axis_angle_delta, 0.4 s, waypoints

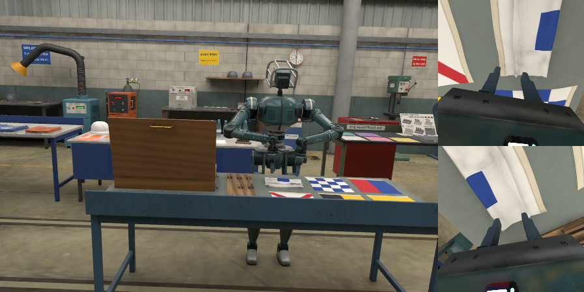R 393 -78 75, 2 5 -100, 95 -32 0, 44. L 453 73 78, -1 -6 -100, -95 32 -1, 44. Base. Camera 2496 -443 663, -98 0 -20, -1 100 3

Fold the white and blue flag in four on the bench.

right position: -0.2 0.2 0.2; rotation: 0.26 0.25 -0.93 1.3
left position: 0.0 -0.2 0.2; rotation: -0.37 0.17 -0.91 1.3
base: 0.0 0.0 0.0
